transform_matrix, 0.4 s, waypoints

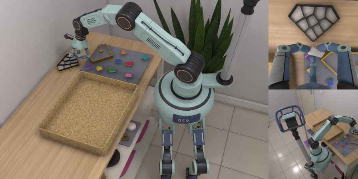R -353 -603 73, -7 -23 -97, -65 75 -13, 24, tips 0 -18 131, 20 9 132, -18 9 132. Base. Camera 1107 -228 1241, -71 -3 -71, 0 100 -4
matrix: -0.757 -0.649 -0.070 -0.353 -0.622 0.749 -0.228 -0.603 0.200 -0.129 -0.971 0.073; gripper: 0.024; thumb: 0.000 -0.018 0.131; index: 0.020 0.009 0.132; middle: -0.018 0.009 0.132
base: 0.000 0.000 0.000

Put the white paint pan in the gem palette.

matrix: -0.939 -0.342 0.030 -0.349 -0.343 0.931 -0.123 -0.642 0.014 -0.126 -0.992 0.065; gripper: 0.009; thumb: 0.000 -0.015 0.129; index: 0.002 0.005 0.121; middle: -0.001 0.007 0.122
